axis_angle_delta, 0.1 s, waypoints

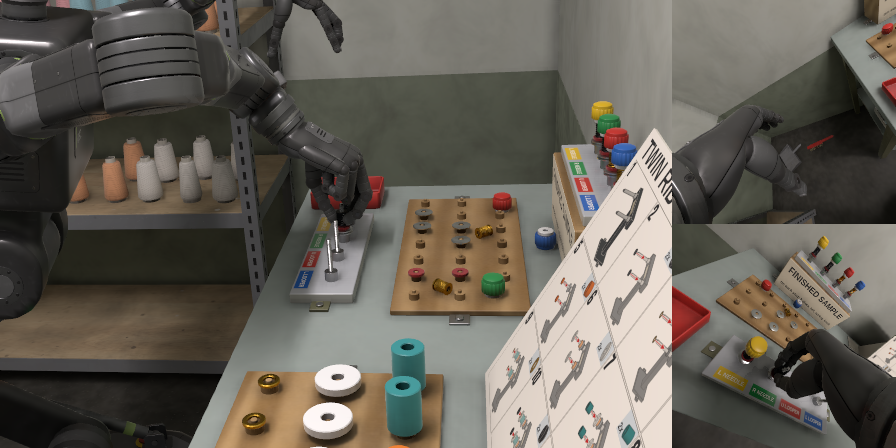R 468 -198 55, 4 -1 -100, 97 -26 4, 7, tips 15 35 124, 24 57 125, 6 58 125, -10 43 56, -22 42 51. L 468 252 196, 0 0 -100, -100 0 0, 96, tips 15 12 123, 21 -106 124, 4 -106 125, -13 -107 122, -28 -104 102. Base. Camera 363 -1309 508, 8 92 -39, 99 -12 -7

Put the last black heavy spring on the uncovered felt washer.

right position: 0.0 0.0 0.0; gripper: 0.0; thumb: 0.1 0.6 -0.2; index: -0.1 -0.3 -0.1; middle: 0.0 -0.4 -0.2; ring: 0.0 -0.1 0.0; little: 0.0 0.0 0.0
left position: 0.0 0.0 -0.1
base: 0.0 0.0 0.0
